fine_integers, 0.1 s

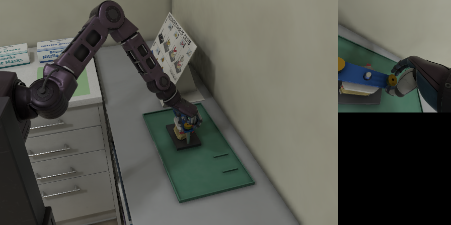R 235 -576 104, -1 0 -100, -21 -98 1, 34, tips 13 16 104, 20 63 105, 5 63 105, -8 34 53, -18 33 48. Base. Camera -825 -430 903, 82 -6 -57, -9 -100 -3
23475,-57568,10444,31186,-3308,-156,3445,1274,1607,10414,1972,6318,10529,547,6306,10469,-811,3377,5308,-1779,3255,4809,0,0,0

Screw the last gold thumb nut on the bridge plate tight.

23506,-57524,10382,30940,5144,-64,3369,1291,1621,10416,1970,6273,10530,550,6272,10465,-813,3392,5465,-1764,3258,4938,-7,3,2
